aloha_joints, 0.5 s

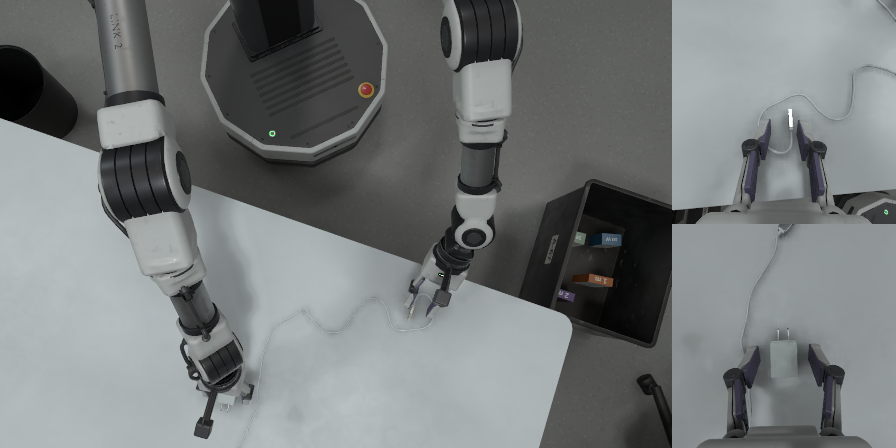R joints 98 15 54 -30 -22 46, 746 -458 24, 35 -25 -90, -59 -81 -1, 62. L joints 91 -18 46 76 -23 80, 758 -56 23, 44 -53 -73, -77 -63 0, 34. Torso joints 639. Camera 663 -208 1108, -11 7 -99, 44 90 1
[1.589, -0.310, 0.809, 1.330, -0.399, 1.396, 0.35, 1.708, 0.266, 0.940, -0.516, -0.382, 0.809, 0.64, 0.639]

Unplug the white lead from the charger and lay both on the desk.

[1.842, -0.318, 1.127, 1.569, -0.449, 1.190, 0.35, 1.876, 0.276, 1.117, -0.638, -0.387, 0.907, 0.64, 0.639]
